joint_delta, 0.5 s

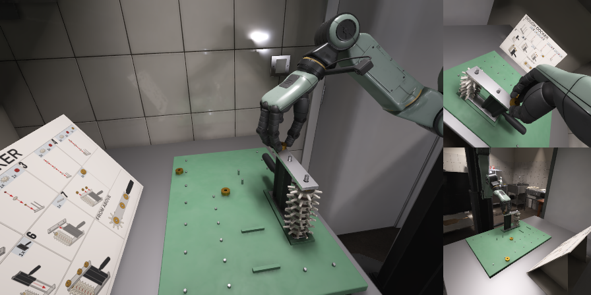R joints 7 -4 132 15 -94 -19, 490 19 193, -1 0 -100, 95 30 -1, 17, tips 19 37 148, 31 72 150, 8 74 150, -13 48 73. Torso joints 816. Base. Camera 631 481 422, 2 -89 -46, -100 0 -4

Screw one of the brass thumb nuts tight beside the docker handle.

R330488511159484943485t502512497i499495498m500494498r500501496 B500500500
